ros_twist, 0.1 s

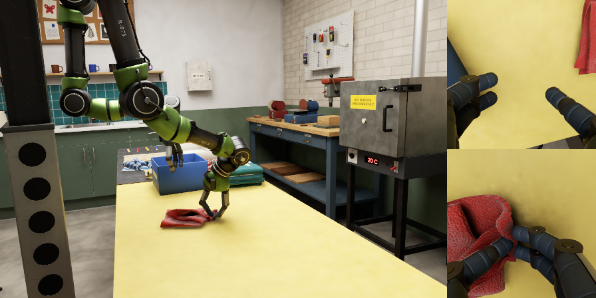R 389 -168 819, -4 4 -100, 71 -70 -5, 0, tips 0 -17 143, 12 -2 145, -12 -3 144. L 348 73 952, 10 -2 -99, -63 -78 -4, 52, tips 0 35 146, 12 -34 147, -12 -34 147. Base. Camera -111 -1113 1227, 49 86 -17, 86 -50 -4

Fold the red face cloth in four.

right_twist: {linear: {x: -0.009, y: 0.014, z: 0.041}, angular: {x: -0.06, y: -0.08, z: -0.21}}
right_gripper: {position: 0.000}
right_thumb: {thumb_x: 0.000, thumb_y: 0.000, thumb_z: 0.000}
right_index: {index_x: 0.000, index_y: 0.000, index_z: 0.000}
right_middle: {middle_x: 0.000, middle_y: 0.000, middle_z: 0.000}
left_twist: {linear: {x: 0.000, y: 0.000, z: 0.000}, angular: {x: 0.00, y: 0.00, z: 0.00}}
left_gripper: {position: 0.052}
left_thumb: {thumb_x: 0.000, thumb_y: 0.000, thumb_z: 0.000}
left_index: {index_x: 0.000, index_y: 0.000, index_z: 0.000}
left_middle: {middle_x: 0.000, middle_y: 0.000, middle_z: 0.000}
cmd_vel: {linear: {x: 0.000, y: 0.000}, angular: {z: 0.00}}
